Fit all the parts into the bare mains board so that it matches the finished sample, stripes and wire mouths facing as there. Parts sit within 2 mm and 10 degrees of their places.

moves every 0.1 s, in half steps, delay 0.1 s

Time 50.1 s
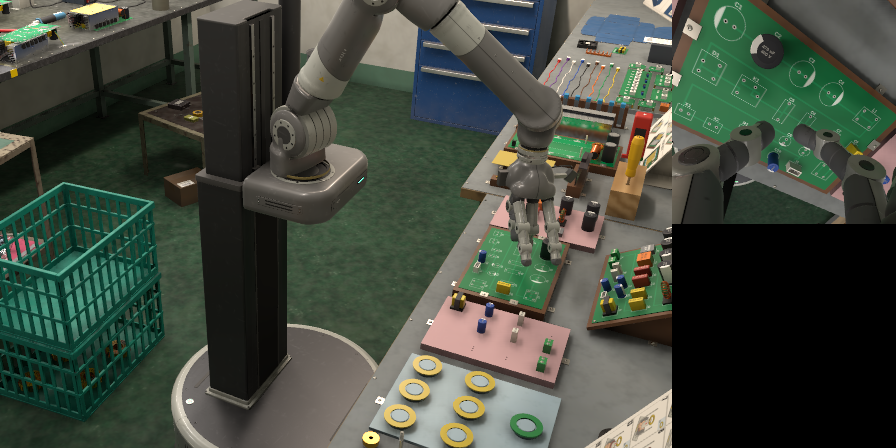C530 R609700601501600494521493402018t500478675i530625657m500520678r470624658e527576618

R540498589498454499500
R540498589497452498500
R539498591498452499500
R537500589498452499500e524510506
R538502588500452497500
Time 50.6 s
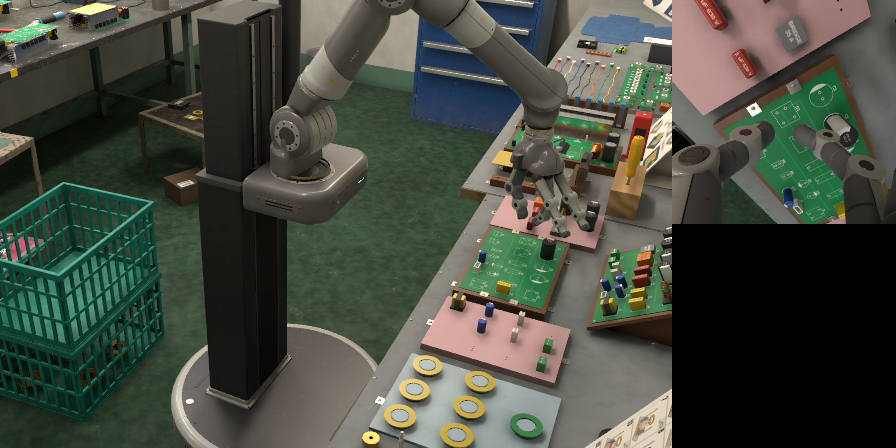C530 R620700627505600492562491422018t500478675i530624657m500520678r470624657e534578622

R538504588501454498500
R540506589501454498500
R536512584501454498500
R527520564500466500500
R517524541500478500500
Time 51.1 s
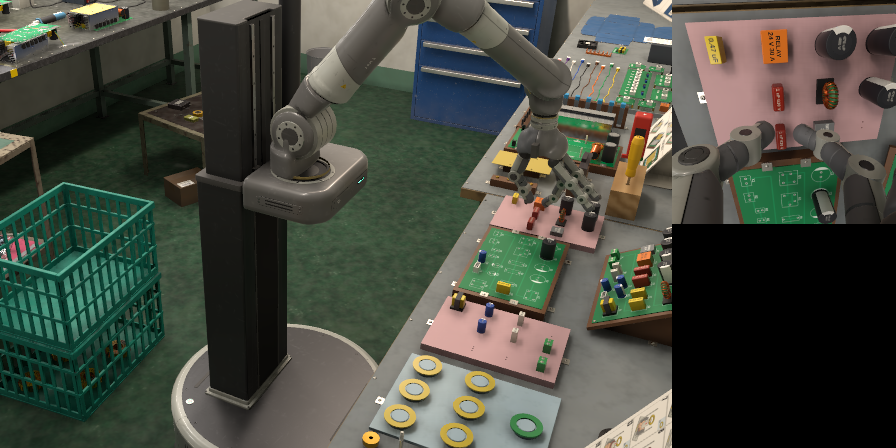C530 R629703649508600495589491455018t500478675i530624657m500520678r470624657e544583625

R508518519501490498500
hold
R500498500
hold
R500502500t500497500m500502500
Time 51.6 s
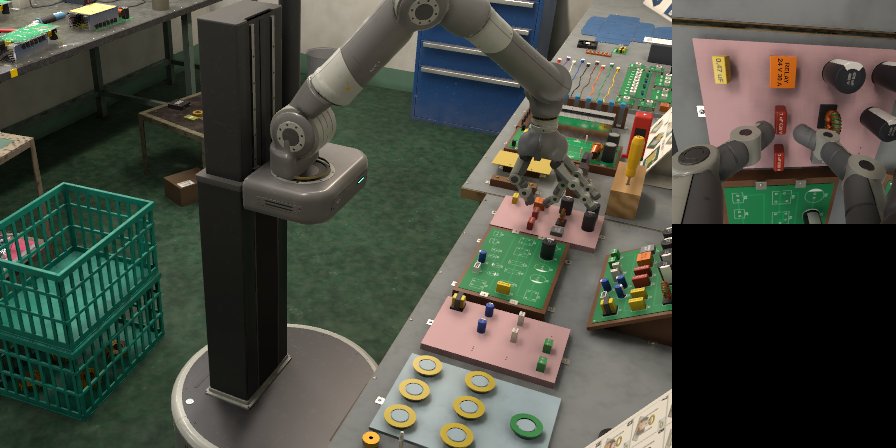C530 R631705652509600496591490459018t500478675i530624657m500520678r470624657e546584625

R498510499
R498520499m500502500
R500526500
R499526502
R500518500
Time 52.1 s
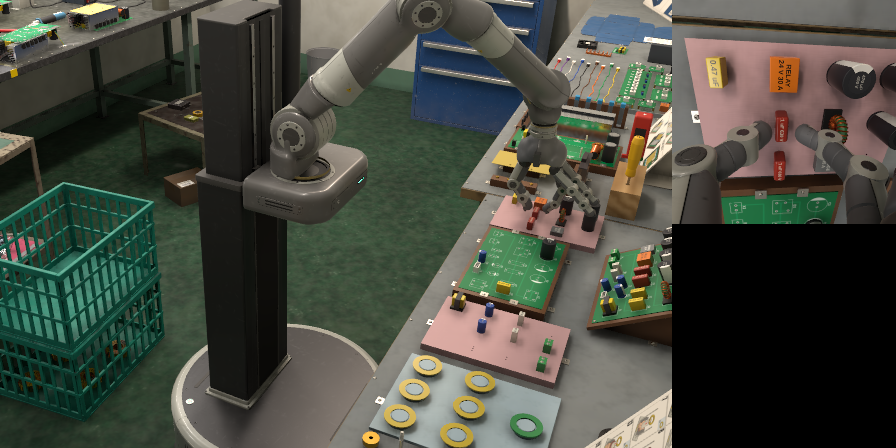C530 R630711652508600496591491459023t500476675i530624657m500522678r470624657e548586625

R500512500
hold
hold
hold
Rt500504500m500495500
hold
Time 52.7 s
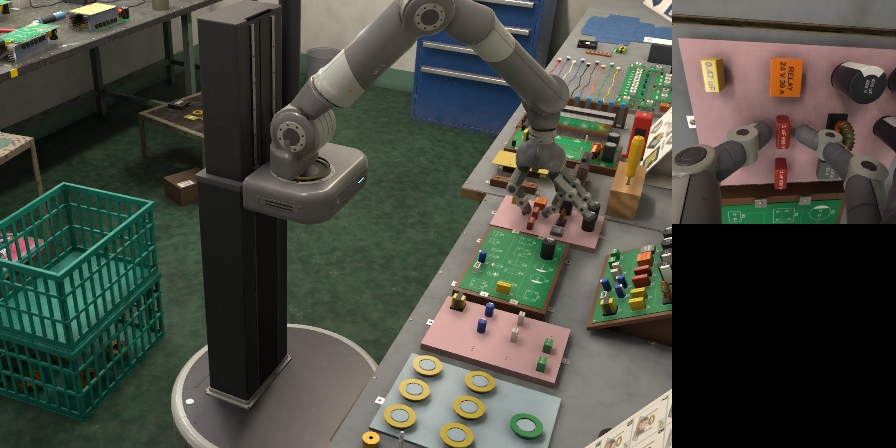C530 R630712652509600496590490458022t500476675i530624657m500521678r470624657e549587625

hold
Rt500504500m500495500
Rm500495500
Rt500504500m500495500
Rt500501500m500497499
